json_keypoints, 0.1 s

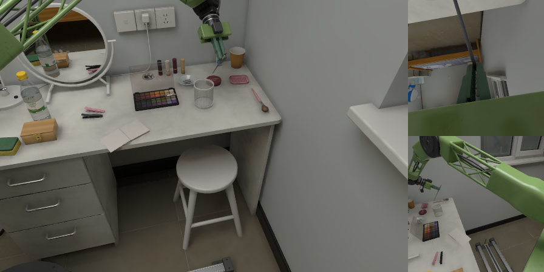R 1011 -24 229, -30 -74 -60, 94 -35 -4, 5. Base. Camera 308 -703 772, 49 54 -68, 74 -67 0
{"arm": {"points": [1046.9, 65.1, 301.2, 998.7, -19.4, 229.7, 1022.4, -28.3, 228.7]}, "base": [0.0, 0.0, 0.000]}

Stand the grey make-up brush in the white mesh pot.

{"arm": {"points": [1042.8, 71.8, 301.4, 996.6, -15.4, 232.3, 1015.7, -22.6, 231.6]}, "base": [-0.2, 0.1, 0.000]}
